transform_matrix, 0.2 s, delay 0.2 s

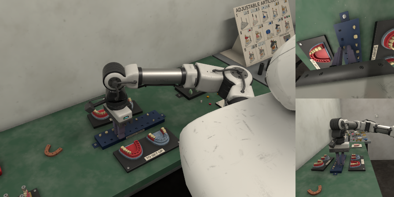R 669 185 29, 0 0 -100, 98 21 0, 16. Base. Camera -19 338 689, 75 -28 -60, -36 -93 -1
matrix: -0.215 0.977 -0.004 0.669 0.977 0.215 0.001 0.185 0.002 -0.004 -1.000 0.029; gripper: 0.016
base: 0.000 0.000 0.000

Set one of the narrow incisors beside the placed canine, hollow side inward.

matrix: -0.212 0.977 -0.004 0.669 0.977 0.212 0.001 0.185 0.002 -0.004 -1.000 0.028; gripper: 0.000
